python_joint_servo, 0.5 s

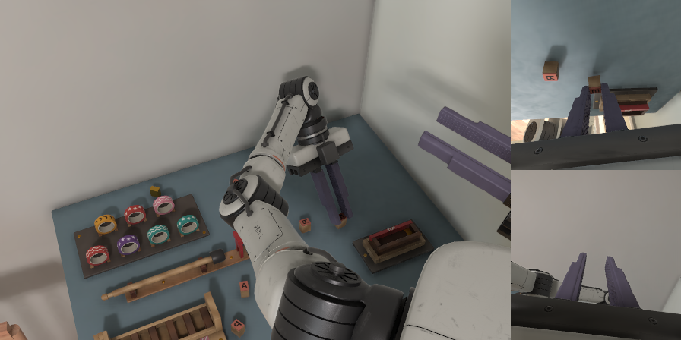R joints 26 -10 -42 134 -144 60 -17, 321 191 458, 25 96 14, 93 -28 23, 32. L joints 51 37 -32 47 77 -110 58, 474 337 41, -31 -49 -81, 85 -53 0, 19. Torso joints 392. Camera -224 171 938, 61 31 -73, 42 -91 -4
right.servo_j([0.457, -0.183, -0.726, 2.331, -2.505, 1.047, -0.303])
right.gripper.move(0.032)
left.servo_j([0.884, 0.647, -0.558, 0.825, 1.336, -1.925, 1.005])
left.gripper.move(0.019)
torso.move(0.392)

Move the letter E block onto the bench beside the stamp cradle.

right.gripper.move(0.033)
left.servo_j([0.881, 0.637, -0.566, 0.800, 1.326, -1.911, 0.978])
left.gripper.move(0.032)
